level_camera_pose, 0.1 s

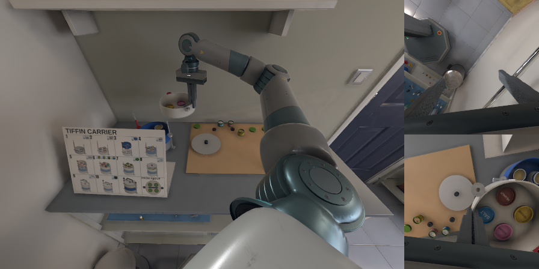R -46 340 612, 0 100 0, -94 1 34, 2. L -497 270 -369, 0 100 0, -71 0 -70, 128. Base. Head -45 41. Camera 1463, 0 66 75, 100 0 0
R488585403500600500406501534002 L376567158500600500429500430128 B500500500 E500500

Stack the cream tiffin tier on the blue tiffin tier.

R476585403500600500401500513000
